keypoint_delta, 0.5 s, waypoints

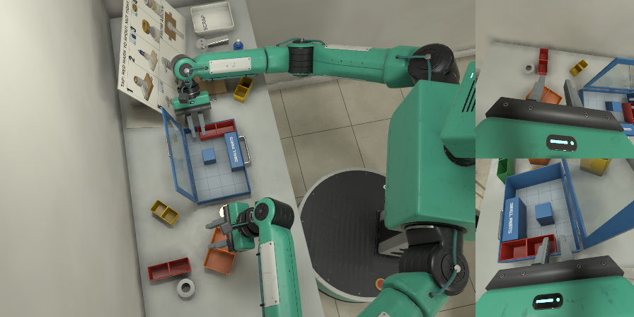R -121 1252 530, 18 69 -70, -98 4 -21, 21. L -62 1094 177, -69 71 -10, -14 0 99, 40. Base. Camera 1296, 0 94 33, 100 0 0

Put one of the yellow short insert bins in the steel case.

R504455503495500497485500500 L405593482544495585491499631 B500500500
